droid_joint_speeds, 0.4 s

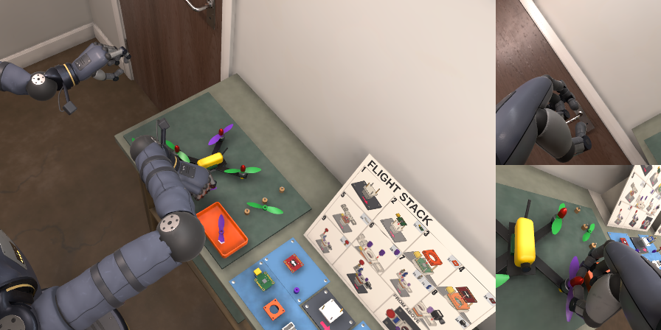R joints 107 12 -116 94 72 -91 128, 572 -76 46, 5 -5 -100, 69 -72 7, 3, tips 15 34 107, 19 58 109, 7 45 63, -10 43 55, -22 42 51. L joints 103 75 -109 126 -11 -44 102, 599 271 209, 81 -10 -58, -58 7 -81, 10, tips 18 -29 106, 18 -65 108, 6 -44 74, -10 -40 66, -21 -39 60. Torso joints 611. Camera 176 -637 1246, 39 38 -84, 76 -64 6

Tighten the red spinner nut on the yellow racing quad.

[0.01, 0.01, 0.01, 0.01, 0.00, -0.01, 0.00, 0.72, -0.004, -0.048, 0.003, -0.006, 0.051, -0.002, 0.000, -0.004, 0.017, 0.000, -0.006, 0.011, -0.001, -0.002, 0.008, 0.00, 0.00, 0.00, 0.00, 0.00, 0.00, 0.00, 0.89, 0.000, 0.000, 0.000, 0.000, 0.000, 0.000, 0.000, 0.000, 0.000, 0.000, 0.000, 0.000, 0.000, 0.000, 0.000, 0.000]
